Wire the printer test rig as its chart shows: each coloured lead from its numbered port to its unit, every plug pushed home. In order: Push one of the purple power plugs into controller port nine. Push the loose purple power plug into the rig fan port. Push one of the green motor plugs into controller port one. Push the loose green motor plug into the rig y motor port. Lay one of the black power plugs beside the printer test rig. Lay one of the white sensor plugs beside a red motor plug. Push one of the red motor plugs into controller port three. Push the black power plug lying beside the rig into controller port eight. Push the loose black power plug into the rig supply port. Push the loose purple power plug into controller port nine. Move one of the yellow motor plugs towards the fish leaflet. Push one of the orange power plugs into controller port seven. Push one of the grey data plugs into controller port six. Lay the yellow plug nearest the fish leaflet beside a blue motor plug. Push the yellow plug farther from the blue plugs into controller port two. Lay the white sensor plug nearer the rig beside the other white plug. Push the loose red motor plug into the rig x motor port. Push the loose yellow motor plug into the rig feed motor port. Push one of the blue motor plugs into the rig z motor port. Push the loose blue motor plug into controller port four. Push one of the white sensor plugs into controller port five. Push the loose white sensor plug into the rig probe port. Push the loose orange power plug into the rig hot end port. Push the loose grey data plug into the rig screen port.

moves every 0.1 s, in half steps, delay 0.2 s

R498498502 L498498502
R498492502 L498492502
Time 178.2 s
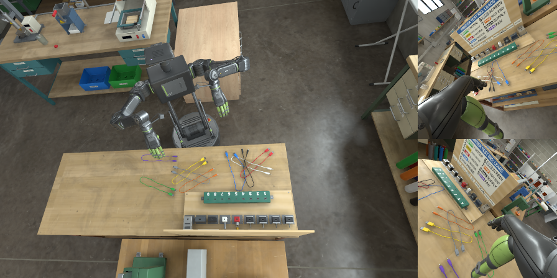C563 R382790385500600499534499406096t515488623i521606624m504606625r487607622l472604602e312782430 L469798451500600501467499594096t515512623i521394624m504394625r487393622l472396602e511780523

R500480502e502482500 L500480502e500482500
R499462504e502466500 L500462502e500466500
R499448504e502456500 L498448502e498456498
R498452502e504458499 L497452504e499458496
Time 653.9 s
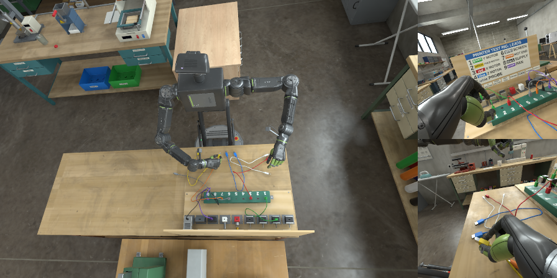C563 R461859393524572566594500465001t518535624i516557625m507545562r490543556l478542551e369827418 L538816360454579459502547588013t515473624i515433625m507456574r490459566l479461559e578780474

R508486489496486501500
R513484488493478503500
R511486496491470502500
R507494508489464502500
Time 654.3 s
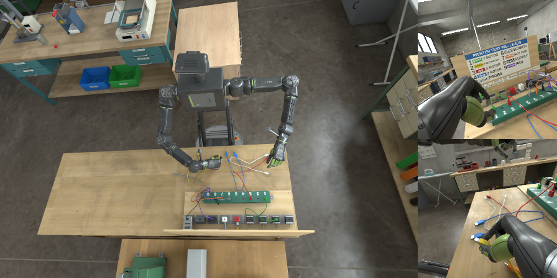C563 R462858391519573566596500472001t517535624i516557625m507545562r490543556l478542551e372826416 L538816361454579459502547588013t515473624i515433625m507456574r490459566l479461559e578780474

R500504518489464504500
R498516520489464504500
R499522514489462502500
R500524510490462500500
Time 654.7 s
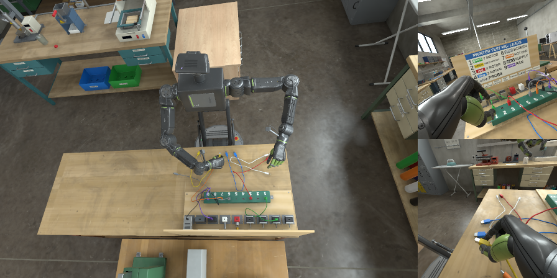C563 R463858393501578563600501497001t517535624i516557625m507545562r490543556l478542551e381821411 L538817360454579459502547588013t515473624i515433625m507456574r490459566l479461559e578780474

R501526506488464498500
R499526504490472498500
R499524504
R497516504498496502500
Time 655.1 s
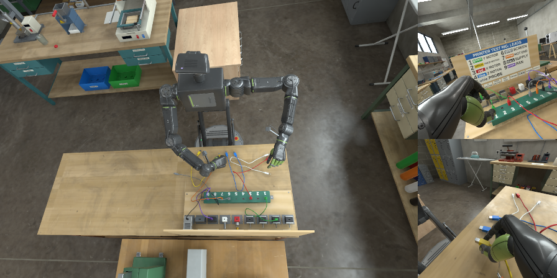C563 R463865394484583554597502526001t517535624i516557625m507545562r490543556l478542551e392819409 L538817360454579459502547588013t515473624i515433625m507456574r490459566l479461559e578780474

hold
hold
hold
Rt500508498i501492498
R500498502t500503499i500497499
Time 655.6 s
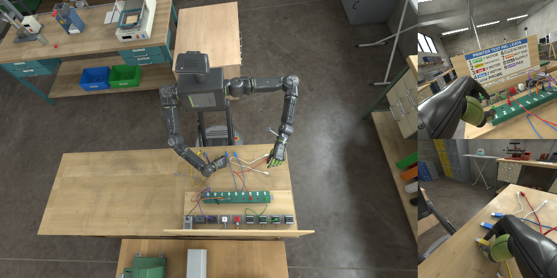C563 R463868394483583553596502528001t517535624i516557625m507545562r490543556l478542551e394820410 L538816360454579459502547588013t515473624i515433625m507456574r490459566l479461559e578780474

R500498502500500498500t500499500i500501500
Rt500497500i500503500
R498498502t500495500i499505500
Rt499493500i499508500m500499505r500498504l501498504
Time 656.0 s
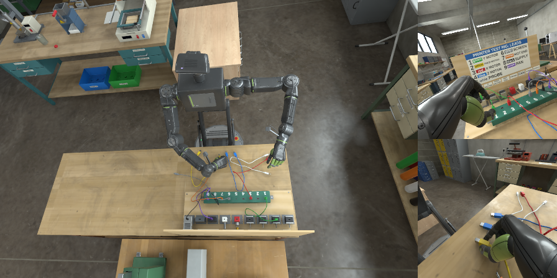C563 R463868394483583553596502528004t517533624i516559625m507545562r490543556l478542551e394820410 L538816360454579459502547588013t515473624i515433625m507456574r490459566l479461559e578780474

Rt499495500m500499504r500499504l500499503
Rt499498500m500499508r500498507l501498506
Rt499500500i500501500m500500504l500499503
Rr500500504l500500503
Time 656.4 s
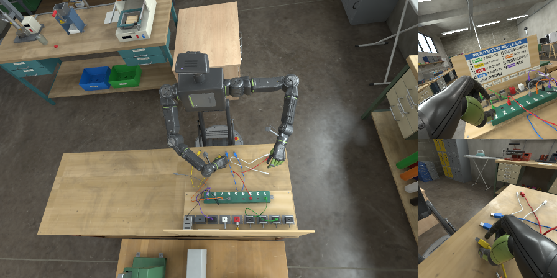C563 R463868394483583553596502528013t516527624i515566625m507544566r490541559l478541554e394820410 L538816360454579459502547588013t515473624i515433625m507456574r490459566l479461559e578780474

Rm500500502r500500502l500500502
Rr500500502
R498496502m500500502
R498490502m499500502r500500501l501500501
R498480500m499500502r500500501e498486491
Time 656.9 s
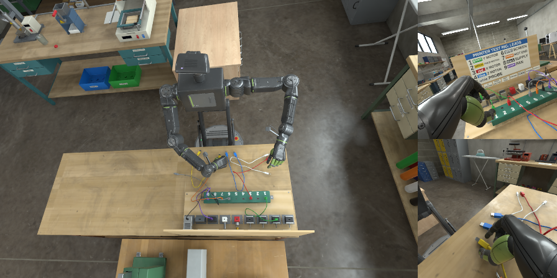C563 R463868394483583553596502528013t515527624i515567625m507543571r490540565l478540558e394820410 L538816360454579459502547588013t515473624i515433625m507456574r490459566l479461559e578780474

R496464499m500500502
R492450498500502500500l500500501
R473450503502516500500
R452460506506530501500
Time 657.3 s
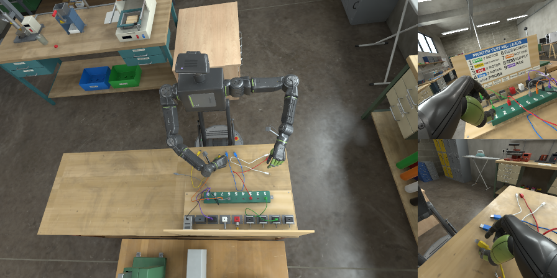C563 R463864394483583553596502528013t515527624i515567625m506543573r490540566l479540559e392817408 L538817360454579459502547588013t515473624i515433625m507456574r490459566l479461559e578780474

R434476513506536499500
R427488516506538499500
R427492517506538499500
R429492518507536497500
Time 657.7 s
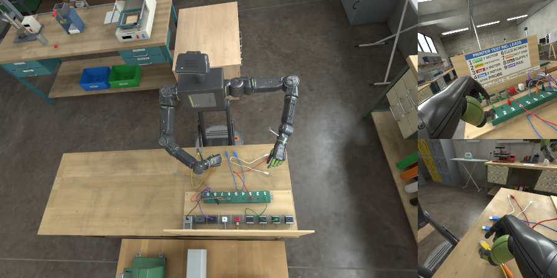C563 R452855395495582558600501506013t515527624i515567625m507543574r490540566l479539560e370820412 L538816360454579459502547588013t515473624i515433625m507456574r490459566l479461559e578780474

R429492518507536497500e403502553
R427494517507538497500
R425494517507538497500
R427494519507536497500
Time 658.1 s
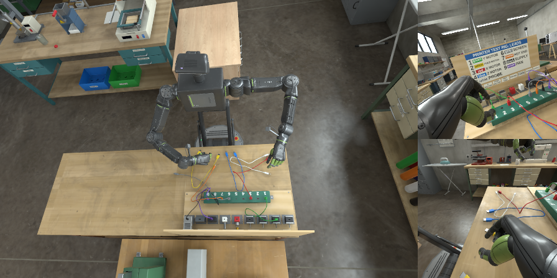C563 R440854398511579560598501482013t515527624i515567625m507543574r490540566l479539560e354822421 L538816361453579459502547588013t515473624i515433625m507456574r490459566l479461559e578780474

R427494519507536497500
R431500518505536497500
R450520514505530497500
R472536508503522496500
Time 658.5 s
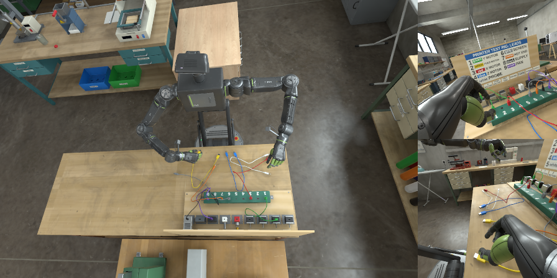C563 R423853402531576557588500452013t515527624i515567625m507543574r490540566l479539560e331819441 L538816361454579459502547588013t515473624i515433625m507456574r490459566l479461559e578780474

R489528504
hold
R500500502500500500500
hold
